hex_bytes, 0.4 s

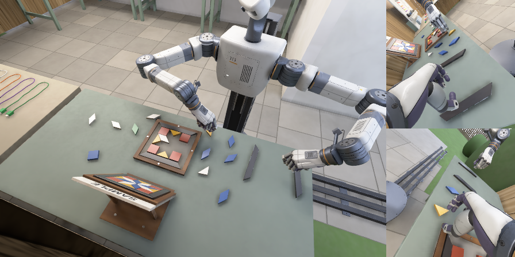R 78 733 600, -1 100 -1, 91 0 -41, 39, tips 15 20 124, 23 74 125, 6 74 125, -10 40 66, -21 39 60. L 434 721 385, 0 100 0, 95 0 -31, 18, tips 16 -24 107, 17 -70 108, 6 -43 74, -10 -40 66, -21 -39 59. Base. Camera 786, 2 78 63, 100 -3 0

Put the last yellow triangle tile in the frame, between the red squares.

8918B48937F780B6539648008008008008008008008008008008008008008008007F89A67FE7F87E5762CF5800800800800800800800800800800800800800800800800800800
